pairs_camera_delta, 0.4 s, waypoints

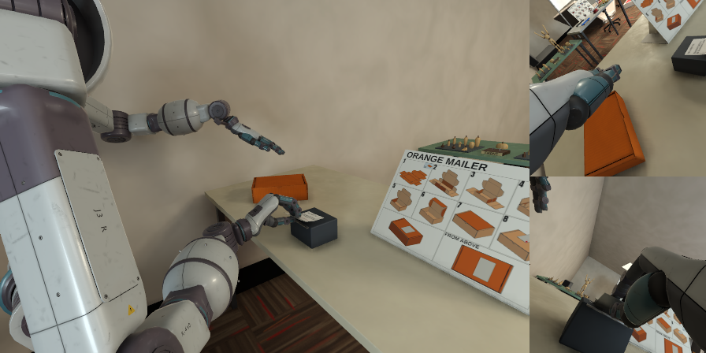R 88 124 863, 80 28 53, 36 -93 -5, 0, tips 21 47 152, 30 64 154, 6 67 154. L -51 -69 1159, 9 95 29, -100 9 2, 35, tips 73 -128 92, 37 -177 120, 6 -189 126. Base. Camera 481, -9 -95 -29

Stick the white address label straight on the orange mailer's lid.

R: position x=-21 y=-48 z=-24 thumb thumb_x=+0 thumb_y=+2 thumb_z=-1 index index_x=+0 index_y=-1 index_z=+0 middle middle_x=+0 middle_y=-1 middle_z=+0 | L: position x=-1 y=-1 z=-1 rotation rx=+0.1 ry=+0.0 rz=+0.0 grip=+1 thumb thumb_x=+1 thumb_y=+1 thumb_z=+0 index index_x=+0 index_y=-1 index_z=-1 middle middle_x=+0 middle_y=+0 middle_z=+0 | base forward=+0 left=+0 turn_left=+0.0
